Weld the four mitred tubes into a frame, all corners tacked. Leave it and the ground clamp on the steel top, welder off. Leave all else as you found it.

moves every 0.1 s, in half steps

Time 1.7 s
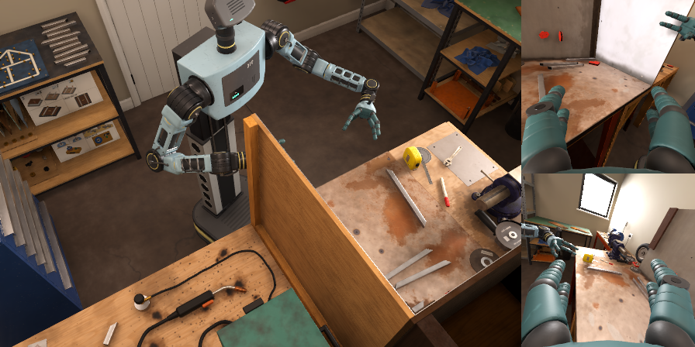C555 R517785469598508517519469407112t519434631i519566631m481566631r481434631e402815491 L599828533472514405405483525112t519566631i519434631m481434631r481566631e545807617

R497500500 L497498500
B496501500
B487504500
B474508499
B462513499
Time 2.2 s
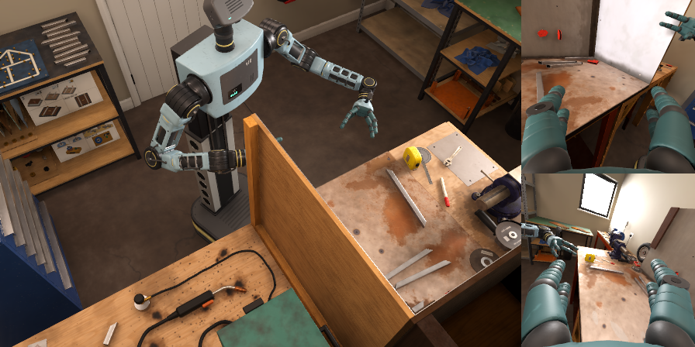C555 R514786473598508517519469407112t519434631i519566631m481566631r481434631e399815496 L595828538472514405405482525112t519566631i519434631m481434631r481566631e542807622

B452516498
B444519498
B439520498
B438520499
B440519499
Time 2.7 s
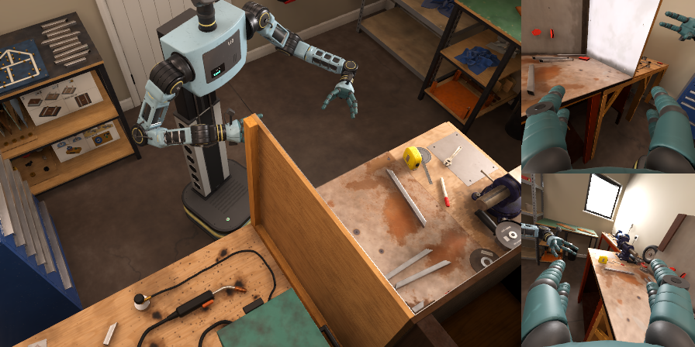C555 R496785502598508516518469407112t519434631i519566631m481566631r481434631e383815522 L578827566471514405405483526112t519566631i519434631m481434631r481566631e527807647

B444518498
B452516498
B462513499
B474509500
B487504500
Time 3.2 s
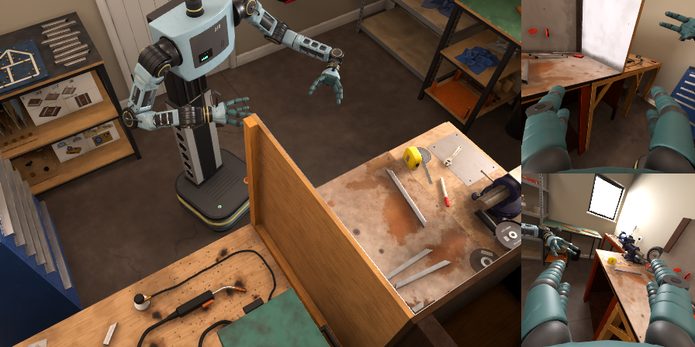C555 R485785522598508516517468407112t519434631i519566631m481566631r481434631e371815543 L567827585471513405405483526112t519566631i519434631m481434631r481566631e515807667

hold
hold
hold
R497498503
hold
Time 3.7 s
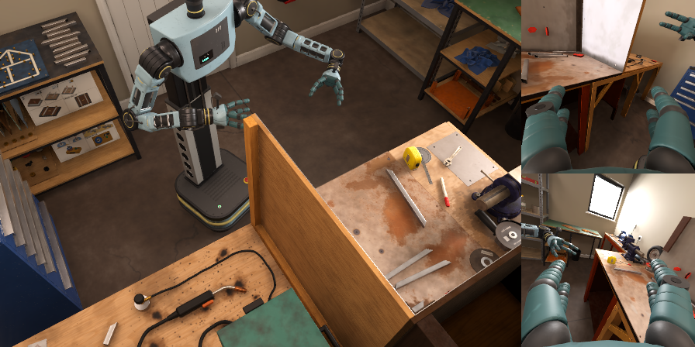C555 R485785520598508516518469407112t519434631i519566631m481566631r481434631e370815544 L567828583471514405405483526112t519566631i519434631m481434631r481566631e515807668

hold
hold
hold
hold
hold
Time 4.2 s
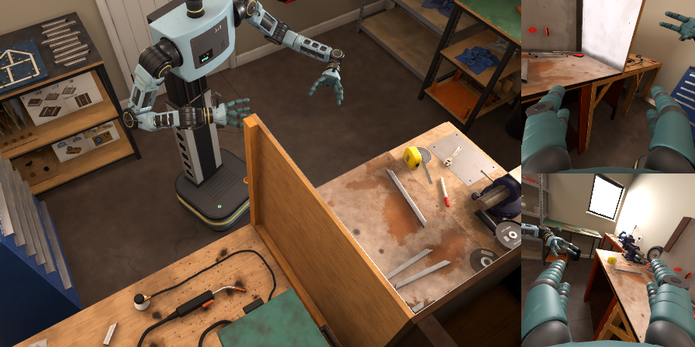C555 R485785520598508516518469407112t519434631i519566631m481566631r481434631e370815544 L567828583471514405405483526112t519566631i519434631m481434631r481566631e515807668

hold
hold
hold
R518474478t500508500i500492500m500492500r500508500 L502488510507486501500t500492500i500509500m500509500r500492500
R534448460t500512500i500488500m500488500r500512500 L505476518516474501500t500488500i500512500m500512500r500488500
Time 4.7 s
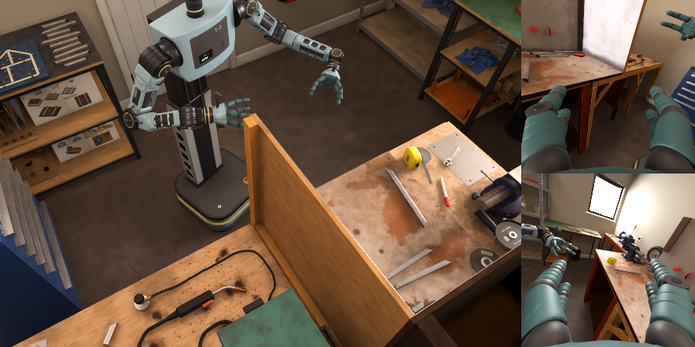C555 R486785520598508516518469407112t519436631i519564631m481564631r481436631e371815543 L567827584472514405405482525112t519564631i519436631m481436631r481565631e514807669

R539424457t500511500i500489500m500489500r500511500 L507464525523464502500t500488500i500512500m500512500r500488500
R536416467t500511499i500490499m500490499r500511499 L508460529524460503500t500489500i500511500m500511500r500489500
R533412470t500511500i500489500m500489500r500511500 L508458529524458503500t500489500i500511500m500511500r500489500
R533416470t500511500i500489500m500489500r500511500 L507458531524456503500t500489500i500511500m500511500r500489500
R525438476t500512500i500488500m500488500r500512500 L508458529524456500500t500489500i500511500m500511500r500489500
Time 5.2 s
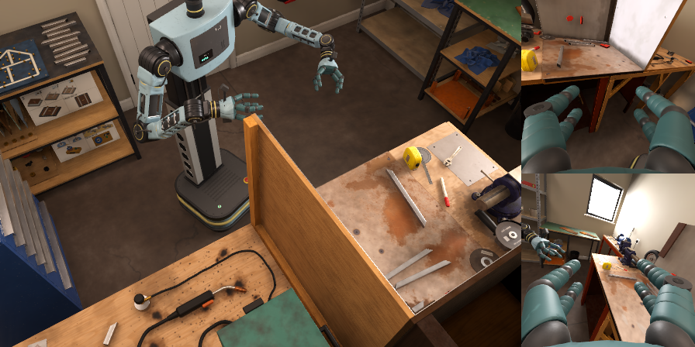C555 R494768512598508516518469407073t519457631i519545631m481545631r481455631e384814525 L570820590500532405403478493072t519543631i519455631m481455631r481545631e507802683

R512462484t500512500i500489500m500489500r500511500 L507458528524456500500t500489500i500511500m500511500r500489500
Rt500512500i500489500m500489500r500511500 L508458527523458502500t500489500i500511500m500511500r500489500
Rt500506500i500488500m500488500r500512500 L507456528523458502500t500488500i500511500m500511500r500489500
Rt500505500i500495500m500495500r500505500 L508456527524458503500t500493500i500512500m500512500r500488500
Rt500504500i500495500m500495500r500505500 L507458525524458503500t500494500i500505500m500505500r500495500e509432541
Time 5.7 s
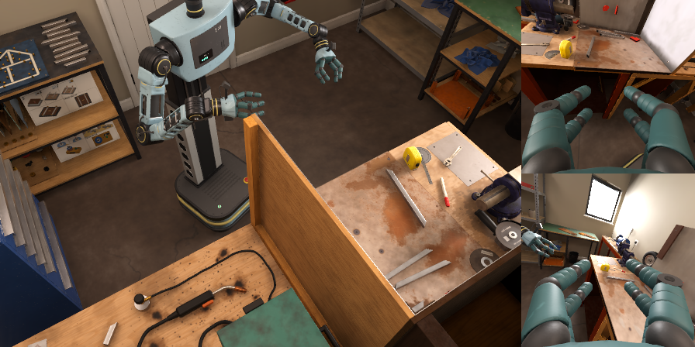C555 R495765510598508516518469407046t519470631i519532631m481532631r481469631e388812521 L573813596526547416410481462041t519528631i519471632m481471632r481530632e505791696

Rt500504499i500496499m500496499r500504499 L508458524524458503500i500506500m500506500r500494500
Rt500509498i500486497m500486497r500514497 L509458522523458502500t500496499i500505499m500505499r500495499
Rt500503499i500496499m500496499r500504499 L511458524524456500500t500492498i500512497m500512497r500488497
Rt500498500i500501500m500501500r500499500 L511458526526456502500t500499500i500501500m500501500r500498500
Rt500496501r500495501 L512458528526454502500i500499500m500499500
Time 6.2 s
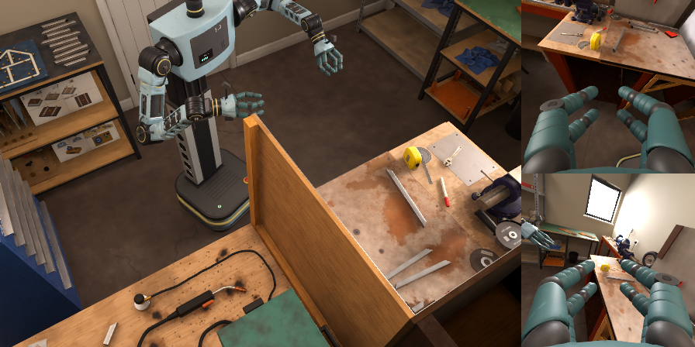C555 R495765510598508516518469407036t519474630i519526630m481526630r481475630e388812521 L575806601546561435424488436028t519522631i519478630m481478630r481522630e507783699

Rt500497501 L512458528526454502500t500504501i500496501m500496501r500504501
L512458528526454502500t500502500
L512460525523458502500e555452488
L508470518516468501500
L503482511
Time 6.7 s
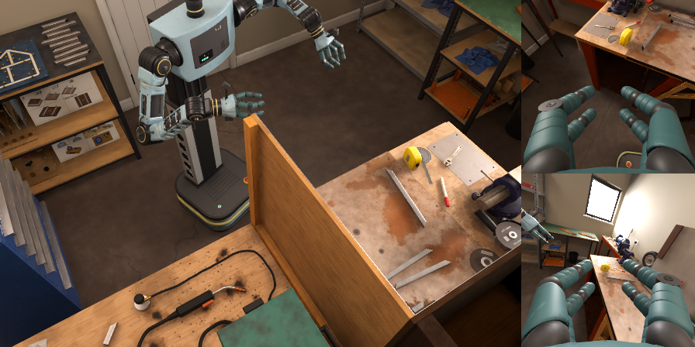C555 R495765510598508516518469407040t519472631i519528631m481528631r481472631e388812521 L578799606559570459445498417034t519525631i519475631m481475631r481525631e515777697

L499492507506492500500
hold
hold
L497498500500500500500
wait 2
L496498499
hold
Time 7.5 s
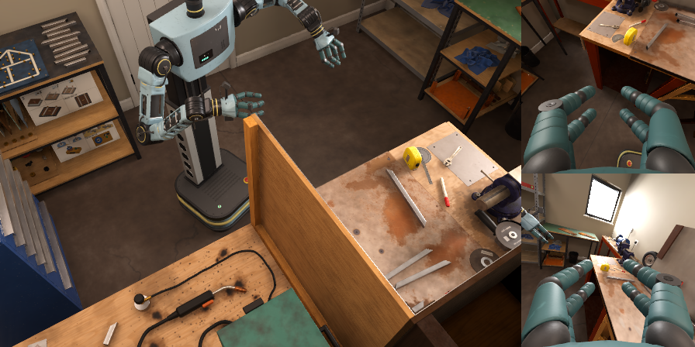C555 R495765510598508516518469407040t519472631i519528631m481528631r481472631e388812521 L578798606560570461446500416034t519525631i519475631m481475631r481525631e517776697

R496500502 L494498500
hold
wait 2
R497498500
R500496494496504499500
R504490481484508494500
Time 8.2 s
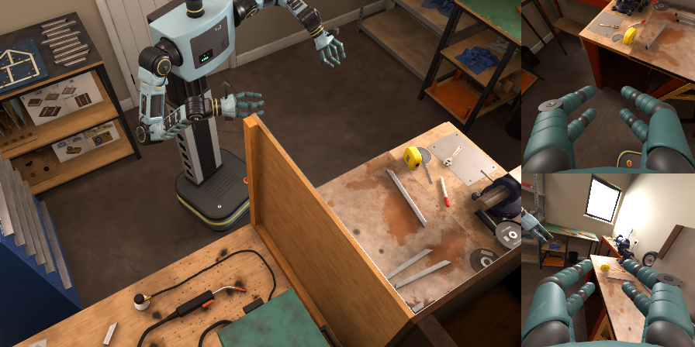C555 R495765510598508516518469407040t519472631i519528631m481528631r481472631e388812521 L578798606560570461446500416034t519525631i519475631m481475631r481525631e516776697

R508480461467518486500
R515464437445528479500e504490481
R517446417421540470500e500482470
R515422402395550466500e498474460
R506398399367560461500e498470458
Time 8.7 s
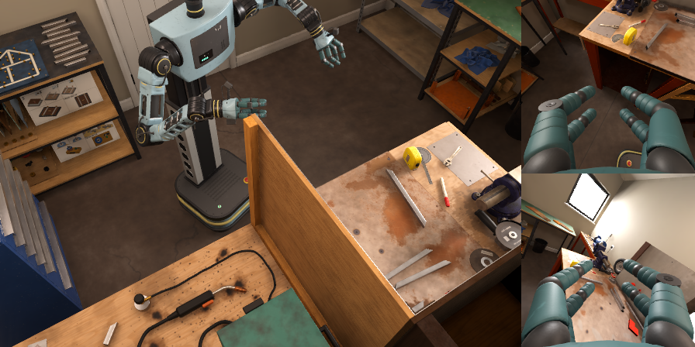C555 R499758498600496496494435424040t519472631i519528631m481528631r481472631e388810517 L578798606560570461446499416034t519525631i519475631m481475631r481525631e516776697

R492372411340568458500e498464455
R479352440314574456500e498460452
R470344486290578456500e497454451
R465352541268580457500
R468386599249580456500
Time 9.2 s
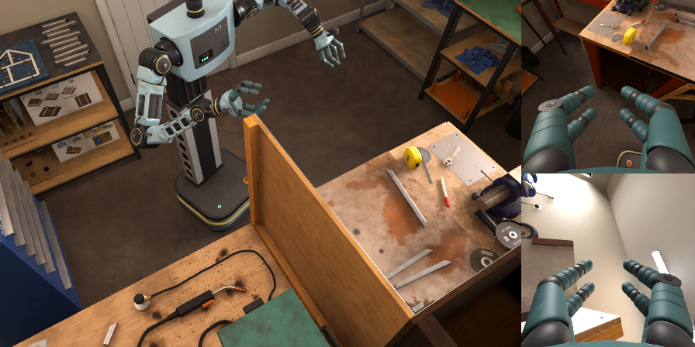C555 R496729487585450484460419543040t519472631i519528631m481528631r481472631e388801507 L578798606560570461446500416034t519525631i519475631m481475631r481525631e516776697

R477444645236574455500
R490520670227562457500
R498606664221544460500e484430455
R498688626223522467500e481428458
R487750561229500481500e479428464
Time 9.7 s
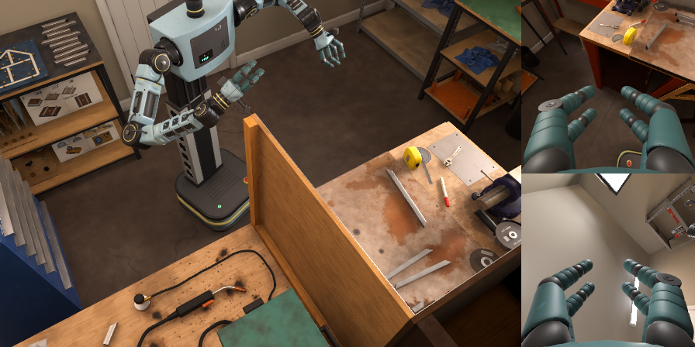C555 R494733517575460553491574567040t519472631i519528631m481528631r481472631e385789498 L578798606560570461446500416034t519525631i519475631m481475631r481525631e516776697

R464784486245478499500e478426468
R430786411264460519500e476428473
R392758351291450541500e477430478
R360710316321446558500e477438484
R337654303353450571500e480446489
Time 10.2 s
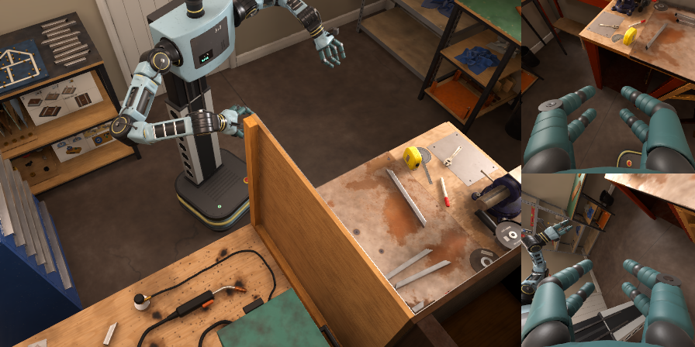C555 R481787504557565551489567427040t519472631i519528631m481528631r481472631e379776493 L578798606560570461446500416034t519525631i519475631m481475631r481525631e516776697

R329602311383456577500e486456492
R335558337411464576500e486464495 L499498501
R355526368435474568500e490472496
R383508403454482556500e494480497
R418500438469490539500
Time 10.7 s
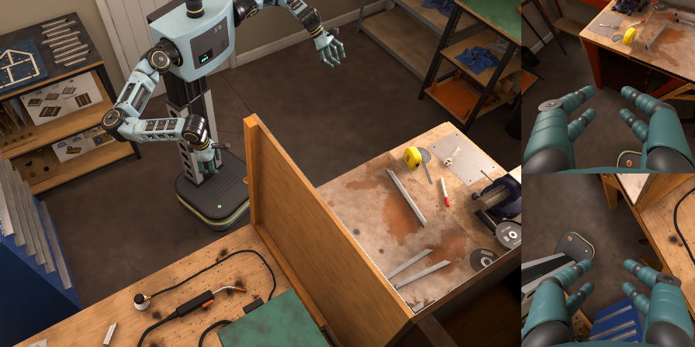C555 R450802471510599507494507400040t519472631i519528631m481528631r481472631e375769492 L578798606560570461446500416034t519525631i519475631m481475631r481525631e517776697

R452496466
R478498488492498512500
hold
hold
hold
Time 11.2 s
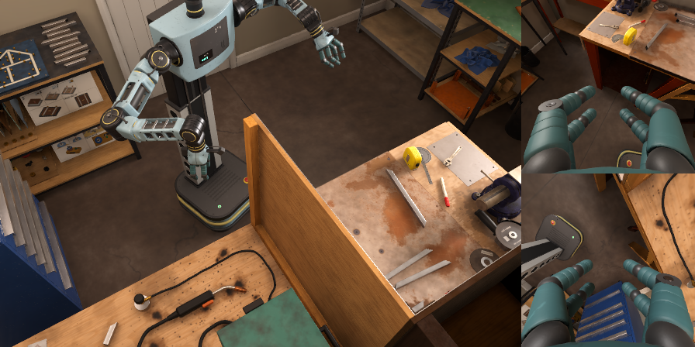C555 R444801467500600500496499400040t519472631i519528631m481528631r481472631e375768492 L578798606560570461446500416034t519525631i519475631m481475631r481525631e516776697

hold
hold
hold
R499498504
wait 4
B503497498
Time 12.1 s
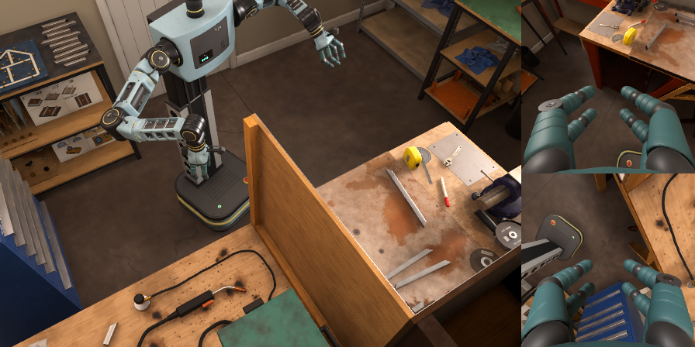C555 R444801467500600499496499400040t519472631i519528631m481528631r481472631e375768492 L578798606560570461446500416034t519525631i519475631m481475631r481525631e516776697

B509492494
B516484489
B524476484
B531469480
B536464476
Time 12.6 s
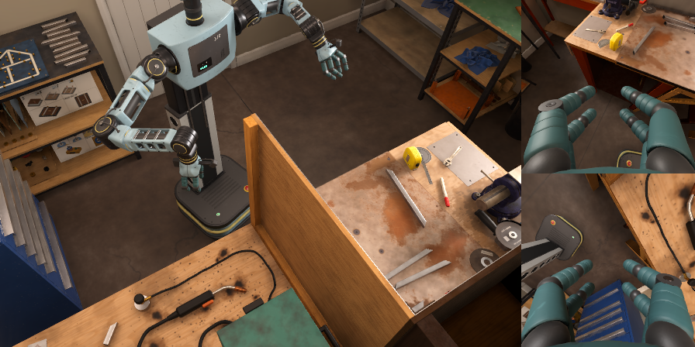C555 R439801454500600499492499400040t519472631i519528631m481528631r481472631e371768482 L578798587558570458443499418034t519525631i519475631m481475631r481525631e521775679

B541459472
B545454470
B547451468
B548450467
B549450466
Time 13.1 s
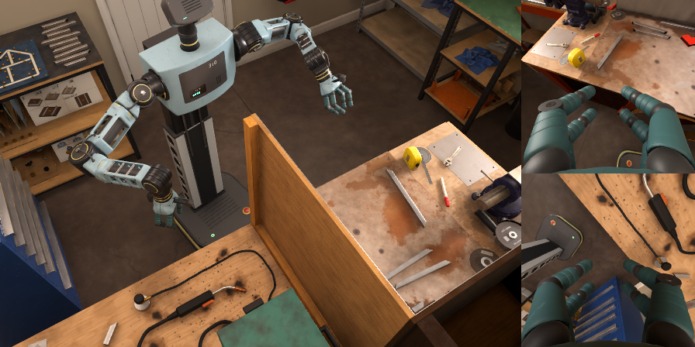C555 R421801416500600500480499402040t519472631i519528631m481528631r481472631e358768455 L575798531553570452433499426034t519525631i519475631m481475631r481525631e529776635

B549451467
B547452468
B544455470
B540460473
B535465477
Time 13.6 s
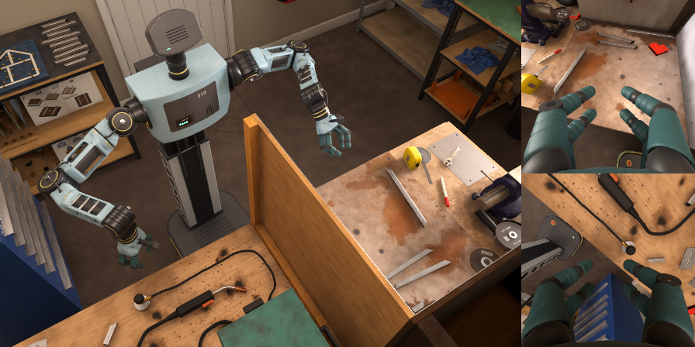C555 R400802384500600500469500405040t519472631i519528631m481528631r481472631e342767430 L566798482547570447425500433034t519525631i519475631m481475631r481525631e532776590

B528471481
B522478485
B515485490
B508493495
hold
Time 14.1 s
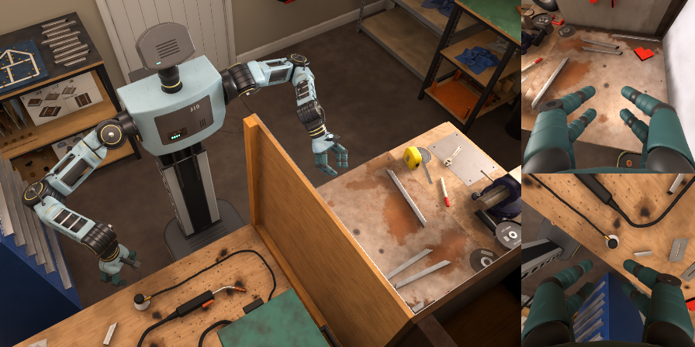C555 R392802373500600500466500406040t519472631i519528631m481528631r481472631e334767420 L562798464545570445423500436034t519525631i519475631m481475631r481525631e531776570

hold
hold
hold
hold
hold
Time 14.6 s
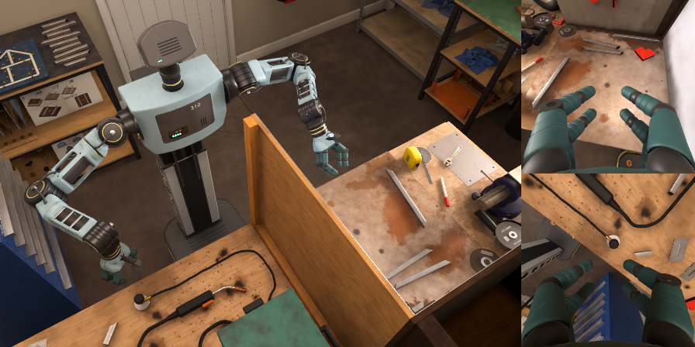C555 R392801374500600500466500406040t519472631i519528631m481528631r481472631e334768420 L562798465545570445423500436034t519525631i519475631m481475631r481525631e532776570

hold
hold
hold
hold
hold
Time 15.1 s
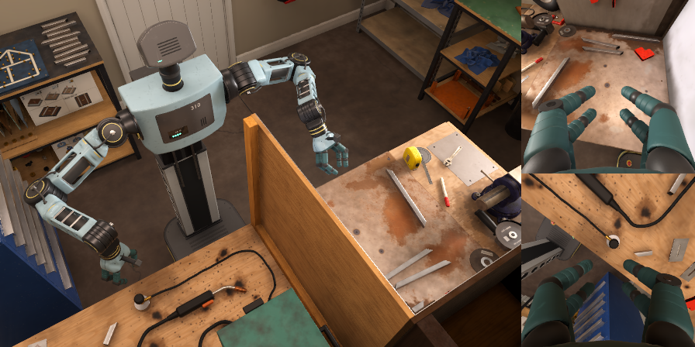C555 R392801374500600500466499406040t519472631i519528631m481528631r481472631e334768420 L562798465545570445423500437034t519525631i519475631m481475631r481525631e532776570

hold
R499504501 L499504501
R497516503e501518499 L497516503e501516499
R499534504e501538499 L499534504e501536499
R500554503e501556499 L499554501e501554499
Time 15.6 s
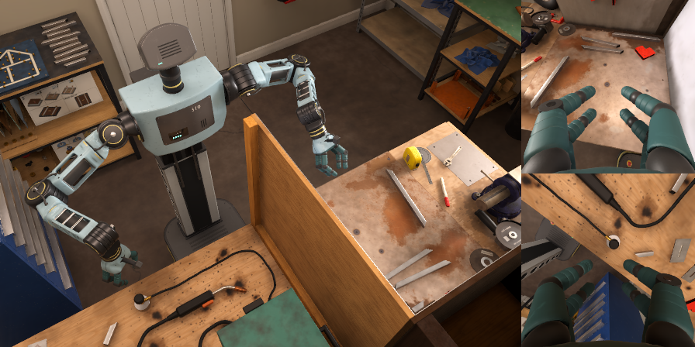C555 R392804374500600500466500406040t519472631i519528631m481528631r481472631e334769420 L562800465545570445423500436034t519525631i519475631m481475631r481525631e532778570

R499568501e500562500 L499568501e500560500
R500572500e499564501 L500572500e499562501
R499566501e499560501 L499566501e499560501
R497558503e500558500 L499558504e500558500
R497558503e500560500 L499556504e500558500
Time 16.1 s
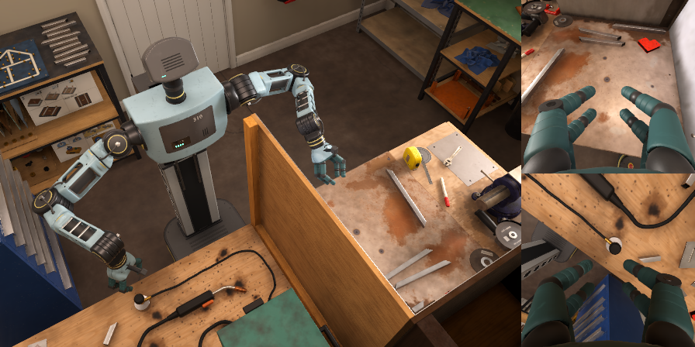C555 R392818374500600500466500406040t519472631i519528631m481528631r481472631e334781420 L562814465545570445423500437034t519525631i519475631m481475631r481525631e531790570

R497556503e501560499 L499556504e501558499
R499552501e503562497 L499554501e503558497
R499540501e504556496 L499542501e506550497
R500524503 Le504532496
hold
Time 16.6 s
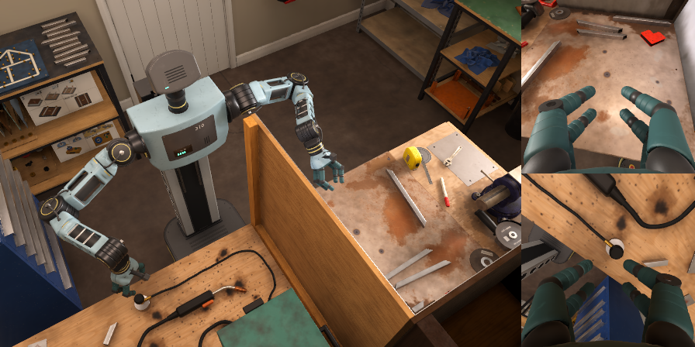C555 R392826374500600500466500406040t519472631i519528631m481528631r481472631e334792420 L562823465545570445423500436034t519525631i519475631m481475631r481525631e532800570

hold
hold
hold
hold
R499534486
R500564473
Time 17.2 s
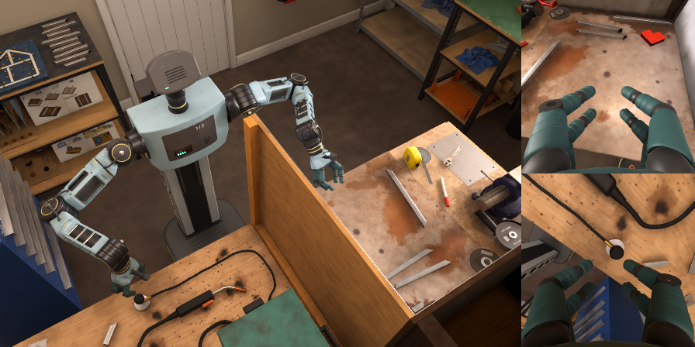C555 R392827374500600500466499406040t519472631i519528631m481528631r481472631e334793420 L562823465545570445423500436034t519525631i519475631m481475631r481525631e532801570

R500586467
R499588472500500500500
R499580483
R498572493
R499566499
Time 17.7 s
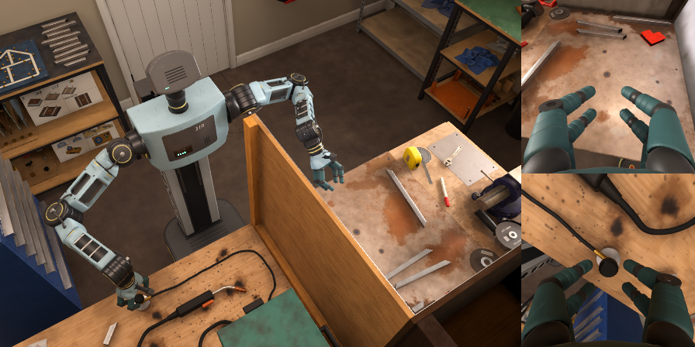C555 R392843369500600500466500406040t519472631i519528631m481528631r481472631e336797420 L562823465545570445423500437034t519525631i519475631m481475631r481525631e532801570

R499560501
R499542501
R499524501
hold
hold
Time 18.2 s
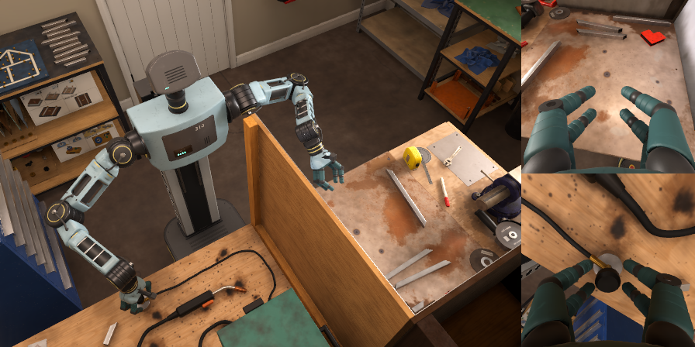C555 R392851369500600500466500406040t519472631i519528631m481528631r481472631e336799420 L562823465545570445423500437034t519525631i519475631m481475631r481525631e532801570

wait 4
L500500503
hold
L502500504
hold
hold
hold
Rt500505500i500496500m500496500r500505500
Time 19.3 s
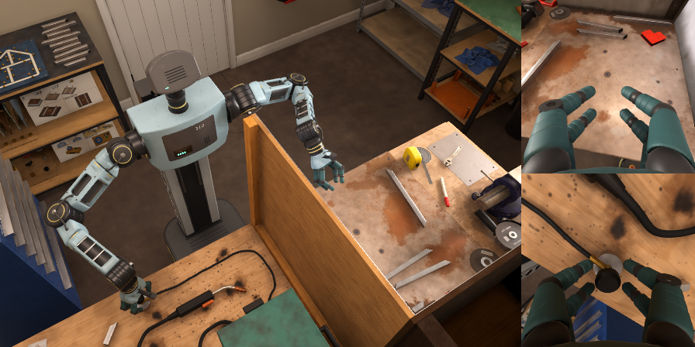C555 R392851369500600500466500406040t519472631i519528631m481528631r481472631e336799420 L562823465545570445423500436034t519525631i519475631m481475631r481525631e532801570

hold
Rt500505500i500496500m500496500
Rt500505500i500496500m500496500r500504500
Rt500505500i500496500m500496500r500504500
Rt500505500i500496500m500496500r500504500
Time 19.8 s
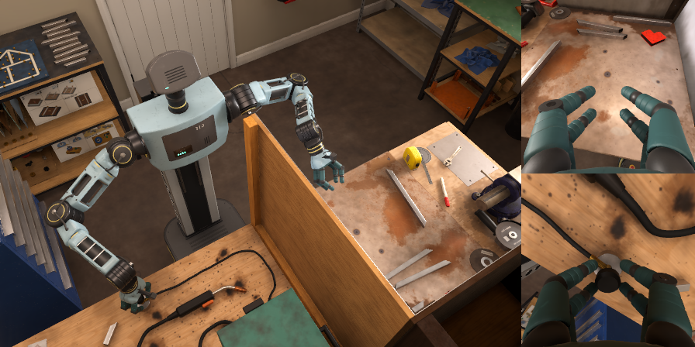C555 R392851369500600500466500406027t519480631i519523631m481523631r481478631e336799420 L562823465545570445423500436034t519525631i519475631m481475631r481525631e531801570

Rt500505500i500496500m500496500r500504500
Rt500505500i500496500m500496500r500504500
Rt500505500i500496500m500496500r500504500
Rt500505500i500496500m500496500r500504500
Rt500503500i500496500m500496500r500504500
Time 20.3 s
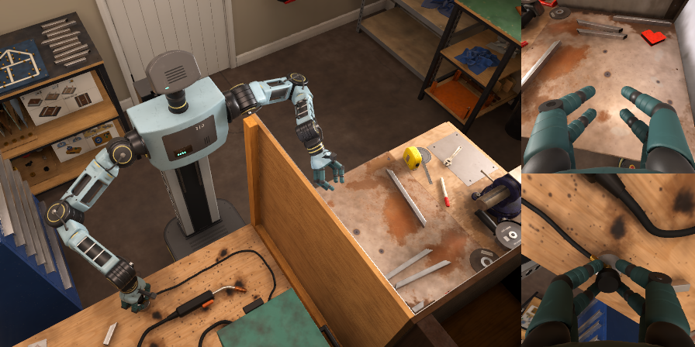C555 R392851369500600500466500406014t519487631i519517631m481517631r481483631e336799420 L562823465545570445423500437034t519525631i519475631m481475631r481525631e531801570

Rt500499500i500496500m500496500r500499500
Ri500496501m500501500r500499500
Ri500496501
Ri500496500
Ri500494500
Ri500494499
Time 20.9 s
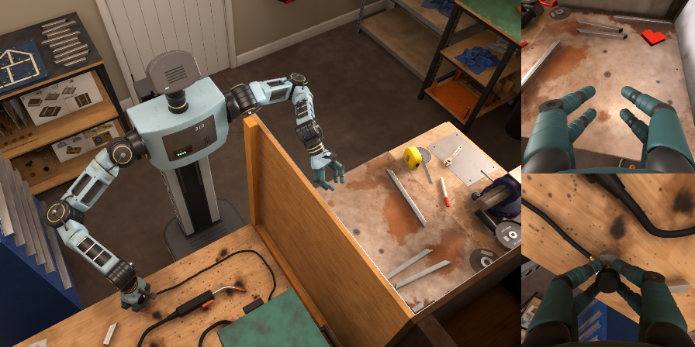C555 R392851369500600500466500406010t519486631i519512632m481518631r481483631e336799420 L562823465545570445423500437034t519525631i519475631m481475631r481525631e531801570

Ri500493499
Rt500501500i500497499r500501500
Rt500512495i500482491m500484494r500517493
Rt500522489i500469480m500469484r500532483
Rt500526484i500461469m500461474r500540473
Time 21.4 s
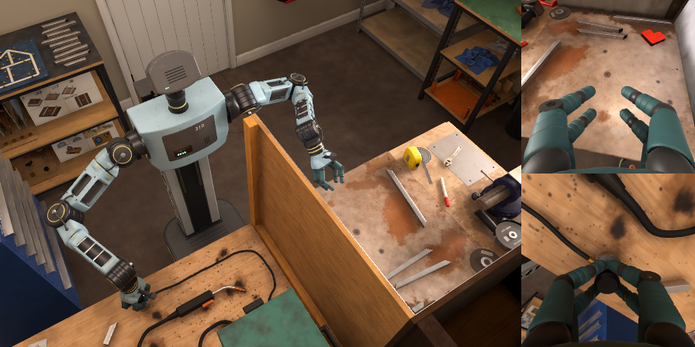C555 R392851369500600500466500406000t519493629i519506630m481513630r481484631e336799420 L562823465545570445423500437034t519525631i519475631m481475631r481525631e531801570

Rt499516490i500470478m500470482r500533480
Rt499512494i500475483m500475486r500530484
hold
Rr500530484
hold
hold
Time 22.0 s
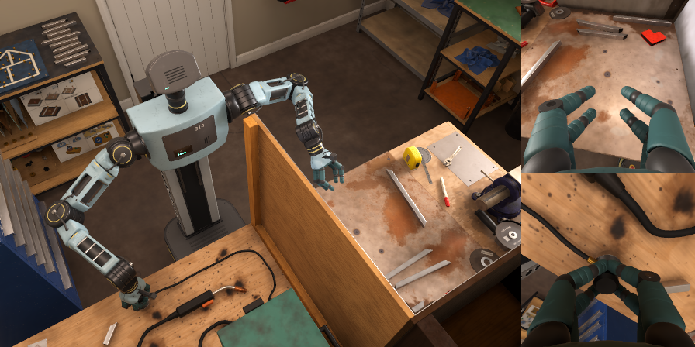C555 R392851369500600500466500406000t520494628i519505630m481512629r481484631e336799420 L562823465545570445423500437034t519525631i519475631m481475631r481525631e531801571

R499476504
R499454504
R500438506500506500500t499513493i500473482m500474485r500532482
R500438511500514500500t499512494i500474483m500475486r500531483
R501452520500526500500t499514492i500471480m500472483r500534480
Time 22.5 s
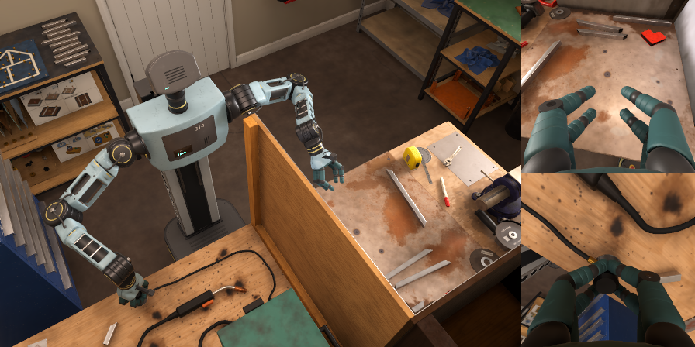C555 R392843370500600500462500408000t520494628i519505630m481512629r481484631e336797420 L562823465545570445423500437034t519525631i519475631m481475631r481525631e531801571

R502466527500536500500t499516490i500468476m500469480r500537477
R503480532500544500500t498519488i500466472m500466476r500540473
R503486535500548500500
R503488535500552500500
R504488537501552499500
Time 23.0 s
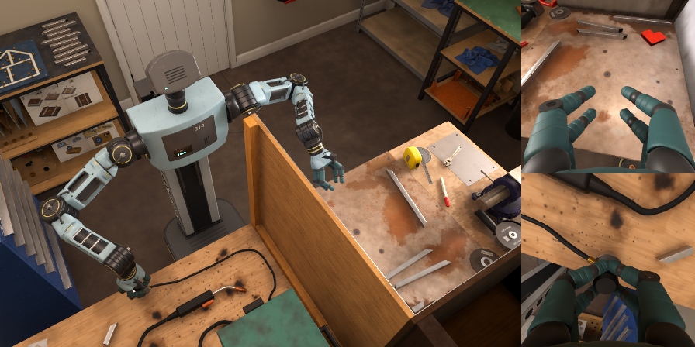C555 R393840375499600500436499423000t520495627i519505629m481511629r481484631e333795421 L562823465545570445423500436034t519525631i519475631m481475631r481525631e531801570

R503490538501552499500
R501490537500552500500
R503490538500552500500
R503490535500552500500
R503488535500552500500
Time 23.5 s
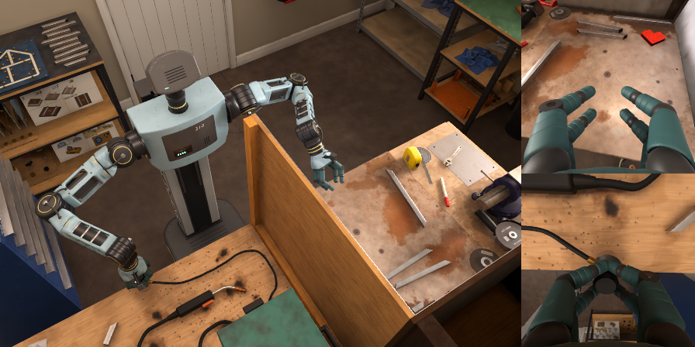C555 R394838382500600500413499450000t520495627i519505629m481511629r481484631e330792423 L562823465545570445423500436034t519525631i519475631m481475631r481525631e531801570

R504488537501552499500
R503488538501552499500
R504490537500552500500
R503490535500552500500
R503490535500552500500
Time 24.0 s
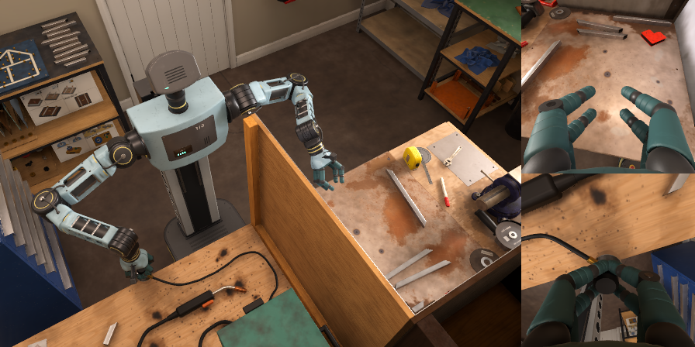C555 R395837389500600500402500483000t520495627i519505629m481511629r481484631e328789425 L562823465545570445423500436034t519525631i519475631m481475631r481525631e532801570

R501490537500552500500
R501490537500554500500
R503488538500554500500
R504488537500554500500
R503488535500552500500
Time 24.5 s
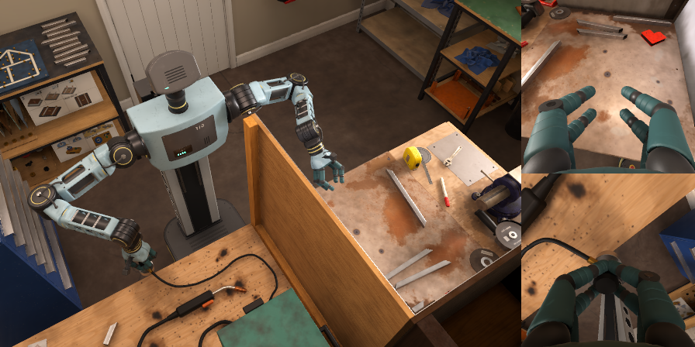C555 R395835396499600500402499518000t520495627i519505629m481511629r481484631e326786427 L562823465545570445423500436034t519525631i519475631m481475631r481525631e532801570

R503490535501552499500
R501490537501552499500
R503490535500550500500
R502492527500536500500
R501494517500522500500
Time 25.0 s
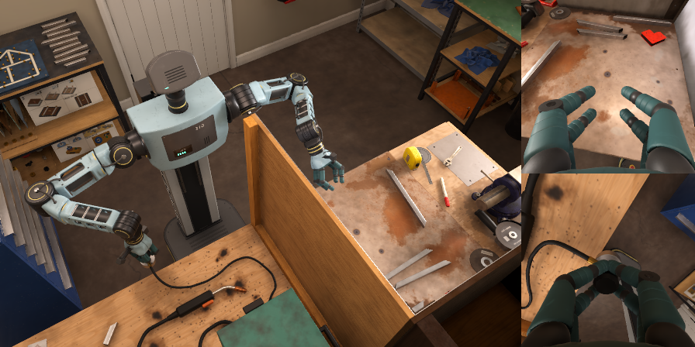C555 R396834402500600500412500548000t520495627i519505629m481511629r481484631e324783428 L562823465545570445423500436034t519525631i519475631m481475631r481525631e532801570

hold
hold
hold
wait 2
B499504500
B498510500
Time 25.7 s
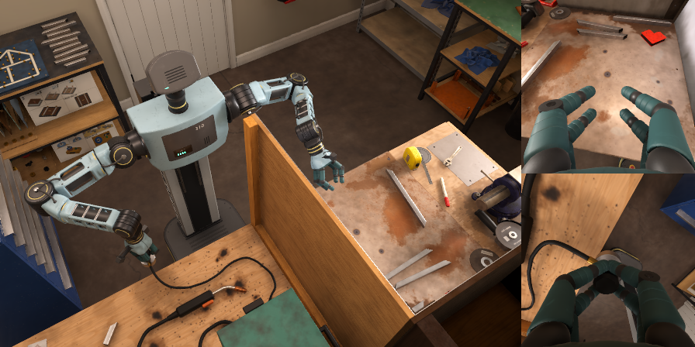C555 R396834402500600501413500550000t520495627i519505629m481511629r481484631e325783429 L563823465545570445423500436034t519525631i519475631m481475631r481525631e532801571

B496518500
B494525500
B493532500
B491538500
B490545499
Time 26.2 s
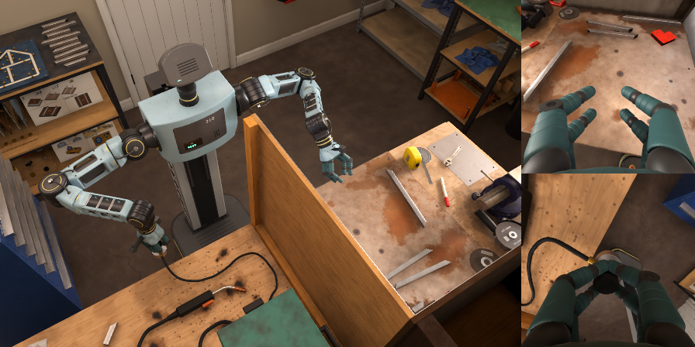C555 R406834412500600501413500550000t520495627i519505629m481511629r481484631e335783438 L573823475545570445423500436034t519525631i519475631m481475631r481525631e542801581

B488550499
B488555500
B486559500
B486564500
B485567499
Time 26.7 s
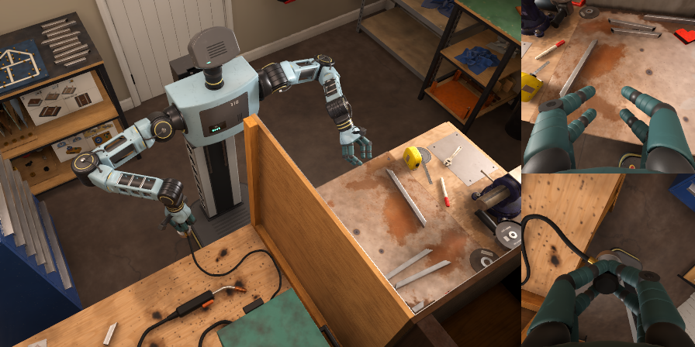C555 R428834433500600501414499550000t520495627i519505629m481511629r481484631e356783459 L594823496545570445423500437034t519525631i519475631m481475631r481525631e564801601

B484569500
B484570500
R500496503499500499500 B484571500
B484571499
Rm500467477 L500500500 B484570499
